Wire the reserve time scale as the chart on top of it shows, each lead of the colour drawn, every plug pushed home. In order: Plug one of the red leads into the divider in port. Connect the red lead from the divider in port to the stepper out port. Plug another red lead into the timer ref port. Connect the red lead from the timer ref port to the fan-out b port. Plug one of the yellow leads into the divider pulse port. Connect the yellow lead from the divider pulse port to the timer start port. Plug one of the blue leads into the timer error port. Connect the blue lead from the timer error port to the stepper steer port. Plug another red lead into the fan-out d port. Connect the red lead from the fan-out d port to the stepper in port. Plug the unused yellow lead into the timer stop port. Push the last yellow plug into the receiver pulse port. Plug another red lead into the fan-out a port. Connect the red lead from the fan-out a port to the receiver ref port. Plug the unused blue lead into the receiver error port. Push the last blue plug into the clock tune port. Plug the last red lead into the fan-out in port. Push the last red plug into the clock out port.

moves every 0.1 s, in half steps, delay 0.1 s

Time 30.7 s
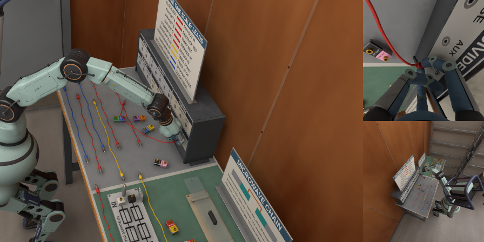C543 R548826564545589513585453523017t500528600i510497641m489499640e438744570

hold
hold
R510500501
R513498501
R514500503
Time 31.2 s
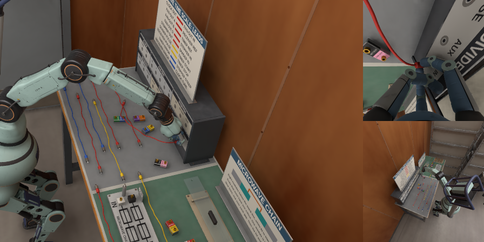C543 R549826565545588513585453523018t500528600i510494640m489497639e439745571

R514500506
hold
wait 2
R511502506
R513504507
R514504508
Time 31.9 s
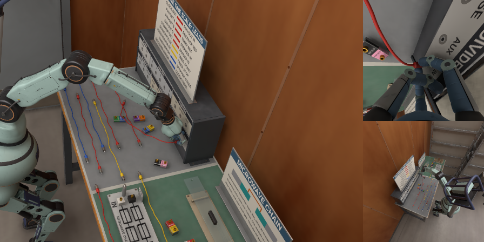C543 R550825565545589513585454523020t500528600i510491639m489494638e440746571

R516502507t500500502
R516500507
R514500506t500499498
R516500507t500498497
R513500507t500497497
